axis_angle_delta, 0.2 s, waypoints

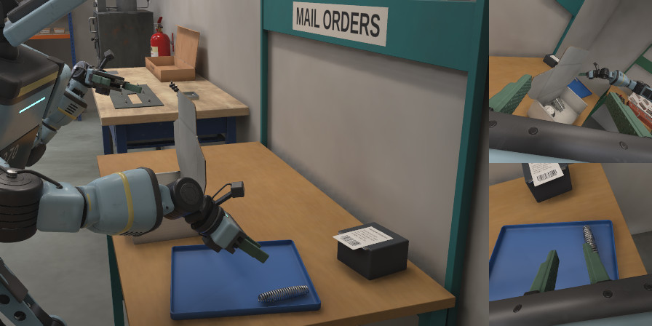R 683 -265 901, 72 23 -65, 31 -95 0, 37. L 287 413 1130, 72 -69 -7, -64 -70 32, 110. Base. Camera 652 -1312 1421, 0 95 -30, 100 -1 -1

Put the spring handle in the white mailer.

right position: 4.0 -2.2 -4.8; rotation: 0.18 -0.98 0.05 1.1
left position: 0.0 0.0 0.0; rotation: -0.03 0.99 -0.16 0.1
